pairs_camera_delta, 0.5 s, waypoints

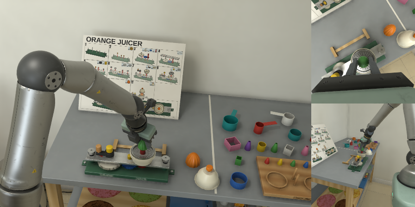R -44 142 1252, 13 58 80, 87 33 -38, 34. Base. Camera 990, 5 -81 -59

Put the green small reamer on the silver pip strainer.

position x=-2 y=+9 z=+1 rotation rx=+8.8 ry=+3.3 rz=-3.9 grip=-5
